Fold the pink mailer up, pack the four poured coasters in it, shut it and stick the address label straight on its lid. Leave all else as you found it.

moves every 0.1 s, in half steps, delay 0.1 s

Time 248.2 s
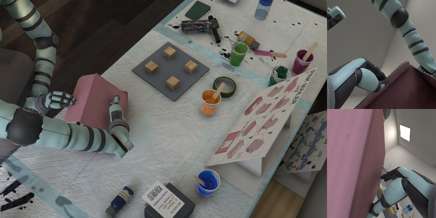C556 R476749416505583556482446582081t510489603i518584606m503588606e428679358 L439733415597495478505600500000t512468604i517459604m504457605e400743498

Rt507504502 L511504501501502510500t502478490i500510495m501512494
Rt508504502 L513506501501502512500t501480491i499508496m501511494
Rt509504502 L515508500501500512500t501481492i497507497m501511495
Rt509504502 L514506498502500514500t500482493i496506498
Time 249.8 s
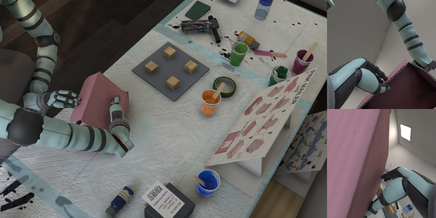C556 R477749416505583555482447583081t515491604i517587605m503588606e428678358 L442735415597509477491600502009t511476605i517456605m500451606e400743500

Rt508504501 L499510502502502516500t501508499i500485500m500489499
R495498503498500501500t506503501 L496510501503500518500t502512499i500481500m502487499
R495498503t504503501 L498512501503500518500t501508500i500482499m503488499
Rt503503501 L498512501503500518500t501501500i500493500m505492499
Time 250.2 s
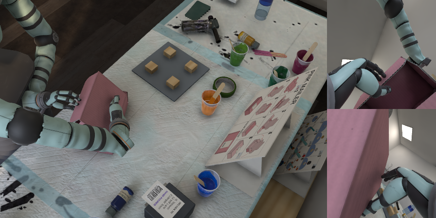C556 R476749416505584554481448583081t518492604i518588605m503588606e428678358 L442737415595520477481598504028t512482604i517443605m500440605e398743501

R495498503498498501500t503503501 L498512501503500518500i500501501
Rt502503501 L500512500503500520500m504500500
Rt501503501 L500512500504500522500i500505500m502503500
R495500503498498501500 L502512499504500524500i501506500m500505501
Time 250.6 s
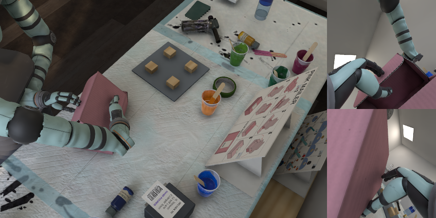C556 R476749417504585553479449583081t517492604i518588605m503588606e428678359 L441741416592533478468594505038t513483604i517434605m505432604e396744501

Rt500502500e498508501 L502512499505500526500i501506500m498505501e498500501
R497498503498498501500 L502512499505500526500i501506500m498504501
R497500503496496499500t500502500 L504512499505500528500i500504500m499503501
R495500503493494498500 L504514501506500530500m499502501
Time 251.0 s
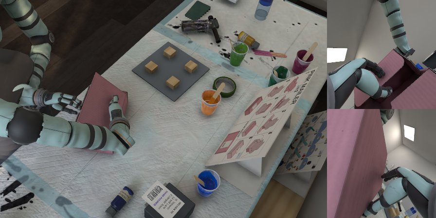C556 R476749417503585552478450584081t515492604i518588605m503588606e428678359 L441744415584549479451587508032t513483604i518439605m504437605e394745502

R493500504491492496500t499501500 L504514501505500528500m499501501
R493502504489490497500t499500500 L504516499505500526500i500499500
R493502504486490495500 L498518501504500522500i500497500
R493504506484490494500t499499500 L495522503502500516500m500498501
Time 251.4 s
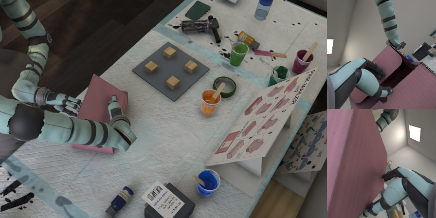C556 R475750417502588547472455585081t514493604i516588604m503588606e429677361 L441749415572566481434575511029t513483604i518441605m503440605e391745501

R491506506484492494500t499498500i503501500 L493522504501500512500
R491506506483492492500e503488505 L486516504503500510500m500496501
R491508506482492492500i504500500e501488504 L470494506502500506500e488502503
R493508506482494492500i504497501e502488508 L459476509m500495501
